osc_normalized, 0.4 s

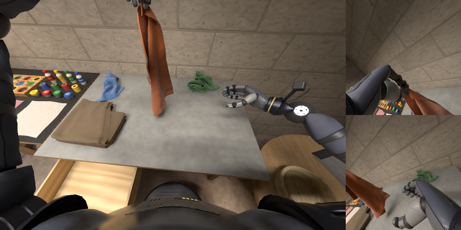R 481 -232 1021, 9 94 -34, 100 -9 0, 70, tips 15 4 124, 21 89 125, 4 89 126, -12 90 122, -28 91 108. L 565 77 1303, 45 22 -86, -77 -39 -50, 0, tips 14 -40 125, 21 -51 126, 7 -54 127, -12 -47 122, -28 -49 109. Base. Head 0 53. Camera 125 0 1365, 61 0 -80, 0 -100 0

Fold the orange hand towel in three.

[0.000, 0.000, 0.000, 0.000, 0.000, 0.000, -0.46, 0.000, 0.000, 0.000, 0.000, 0.000, 0.000, 0.000, 0.000, 0.000, 0.000, 0.000, 0.000, 0.000, 0.000, 0.000, 0.021, 0.022, 0.006, 0.000, 0.000, 0.189, 1.00, 0.000, 0.000, 0.000, 0.000, 0.000, 0.000, 0.000, 0.000, 0.000, 0.000, 0.000, 0.000, 0.000, 0.000, 0.000, 0.000, 0.000, 0.000, 0.000, 0.000]
